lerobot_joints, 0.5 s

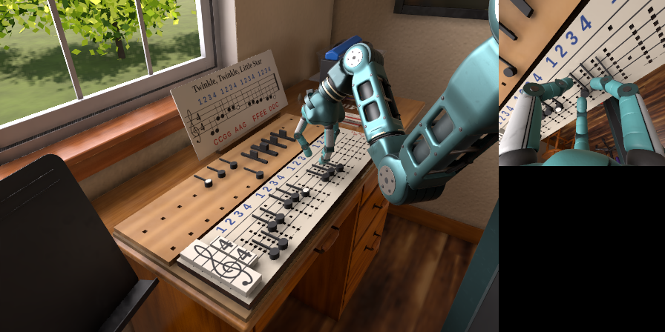R joints 87 21 109 35 -104 137, 162 -409 83, 1 0 -100, -88 47 -1, 33, tips 0 -25 152, 21 12 152, -21 12 152. Torso joints 635. Base. Camera 432 315 528, -11 -84 -53, -99 15 -3
{"j1.pos": 87.5, "j2.pos": 20.6, "j3.pos": 109.4, "j4.pos": 35.5, "j5.pos": -103.6, "j6.pos": 137.5, "grip.pos": 22, "thumb_x.pos": 0.0, "thumb_y.pos": -24.8, "thumb_z.pos": 152.4, "index_x.pos": 21.3, "index_y.pos": 12.3, "index_z.pos": 152.2, "middle_x.pos": -21.5, "middle_y.pos": 12.4, "middle_z.pos": 152.4, "t1.pos": 634.9, "forward.pos": 0.0, "left.pos": 0.0, "turn_left.pos": 0.0}

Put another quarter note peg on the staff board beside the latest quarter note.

{"j1.pos": 70.5, "j2.pos": 24.8, "j3.pos": 101.8, "j4.pos": 26.1, "j5.pos": -94.1, "j6.pos": 147.2, "grip.pos": 22, "thumb_x.pos": 0.0, "thumb_y.pos": -24.6, "thumb_z.pos": 152.9, "index_x.pos": 20.8, "index_y.pos": 11.9, "index_z.pos": 151.8, "middle_x.pos": -21.9, "middle_y.pos": 12.6, "middle_z.pos": 152.0, "t1.pos": 634.9, "forward.pos": 0.0, "left.pos": 0.0, "turn_left.pos": 0.0}
